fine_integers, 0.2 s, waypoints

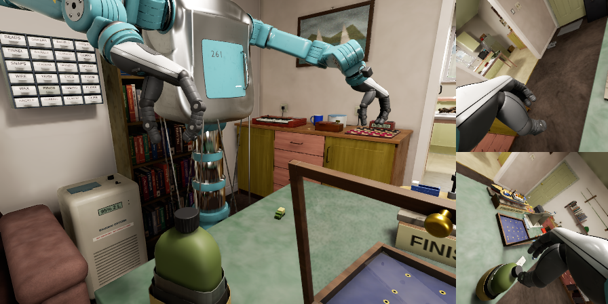R 451 -444 287, 18 -9 -98, 89 44 12, 44, tips 15 17 124, 22 76 126, 4 77 126. L 544 229 238, 0 -1 -100, -51 -86 1, 45, tips 15 -17 125, 22 -77 125, 4 -77 125. Base. Camera 767 -643 350, -69 68 -25, 71 70 -3
45056,-44448,28682,15548,24908,261,4446,1505,1724,12419,2153,7631,12555,431,7709,12559,54395,22902,23772,30252,-8241,-1,4491,1530,-1672,12452,2151,-7657,12505,370,-7670,12527,0,0,0

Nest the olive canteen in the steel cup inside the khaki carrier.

44700,-44147,29140,15419,24921,268,4471,1518,1679,12421,2149,7702,12551,435,7713,12564,54427,22896,23769,30258,-8242,-2,4443,1601,-1657,12451,2147,-7664,12502,375,-7654,12504,9,17,1
